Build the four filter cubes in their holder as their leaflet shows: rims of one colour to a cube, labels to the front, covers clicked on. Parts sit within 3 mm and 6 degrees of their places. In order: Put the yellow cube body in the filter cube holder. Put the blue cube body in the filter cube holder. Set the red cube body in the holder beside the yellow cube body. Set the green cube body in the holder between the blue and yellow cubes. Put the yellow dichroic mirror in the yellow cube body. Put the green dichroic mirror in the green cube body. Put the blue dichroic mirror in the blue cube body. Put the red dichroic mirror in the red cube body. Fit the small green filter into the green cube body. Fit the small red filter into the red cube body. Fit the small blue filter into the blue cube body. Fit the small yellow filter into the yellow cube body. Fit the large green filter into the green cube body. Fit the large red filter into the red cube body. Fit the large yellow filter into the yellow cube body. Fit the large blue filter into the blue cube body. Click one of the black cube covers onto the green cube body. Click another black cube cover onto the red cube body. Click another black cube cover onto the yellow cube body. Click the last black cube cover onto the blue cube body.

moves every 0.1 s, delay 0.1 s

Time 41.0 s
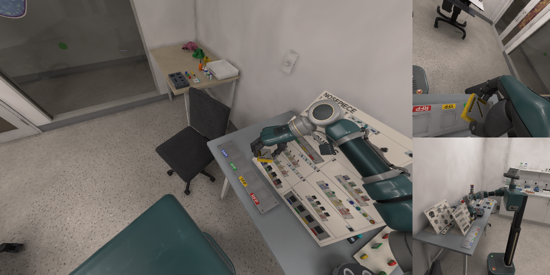C551 R554619321499600500400499506047t514515624i524577626m506577625r490543556l478542551e595580245 E547551

R497545498500480499500
R498545499500481499500
R498545499500481499500
R498544499500481500500
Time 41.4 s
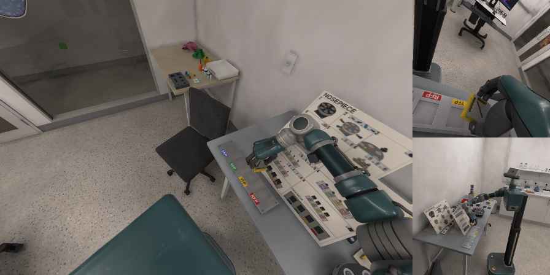C551 R554637320500600500402500479047t515515624i524577626m506577625r490543556l478542551e589587250 E547551

R498542499500481500500
R498535499500484499500
R498527499500488499500e485504513
R499515500500493499500e491500509
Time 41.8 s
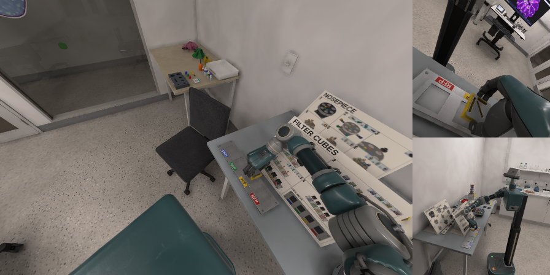C551 R554652320500600500409500458047t515515624i524577626m506577625r490543556l478542551e581591256 E547551

hold
hold
hold
hold
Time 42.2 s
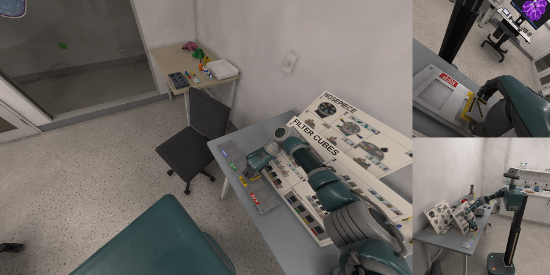C551 R554654320500600500410500456047t515515624i524577626m506577625r490543556l478542551e580590257 E547551

R499502500502500499500
R499506501
R499510500502500499500
R499512500502500499500
R499513500503500498500
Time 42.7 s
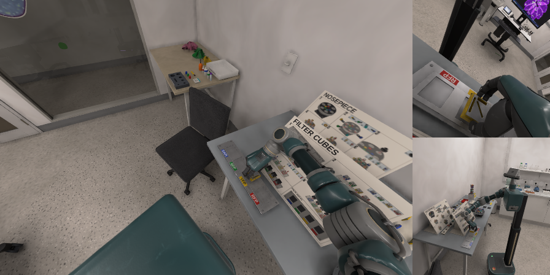C551 R554656321501600502410502456047t515515624i524577626m506577625r490543556l478542551e580592256 E547551

R498512500503500498500
R498509499
R499506499
R499503498
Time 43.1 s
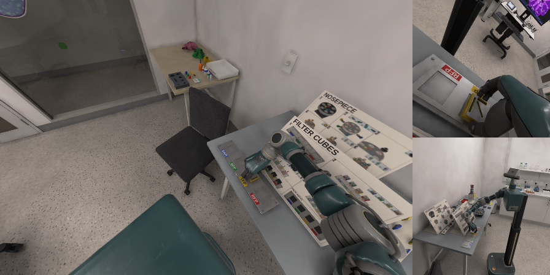C551 R554661321503600505410505456047t515515624i524577626m506577625r490543556l478542551e580593256 E547551

R498501497
R498500497
R498500497499500501500
R499500499497500501500
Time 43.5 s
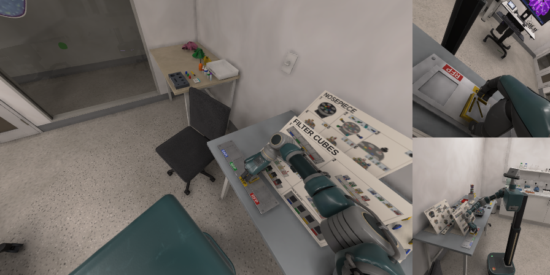C551 R554662320503600505411505456047t515515624i524577626m506577625r490543556l478542551e580594255 E547551

R499501501495500502500
R499501502495500501500
R499500501496500501500
hold
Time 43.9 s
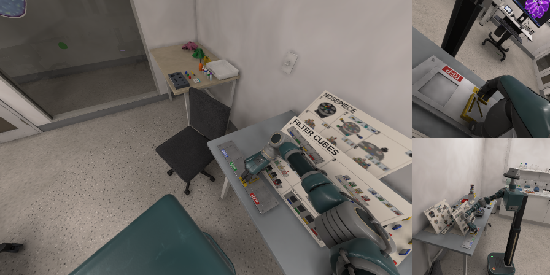C551 R554662320501600499410501456047t515515624i524577626m506576625r490543556l478542551e576593258 E547551

hold
hold
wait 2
R500499500
hold
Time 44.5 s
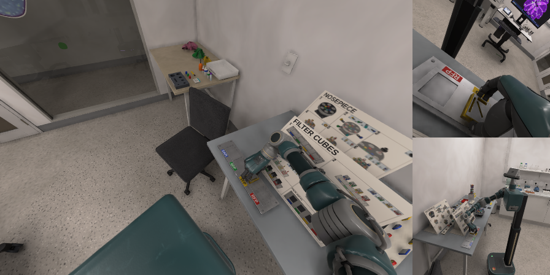C551 R554662320501600498410500456047t515515624i524577626m506576625r490543556l478542551e576593259 E547551

hold
R499500499
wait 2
E493500
E472500
E439500
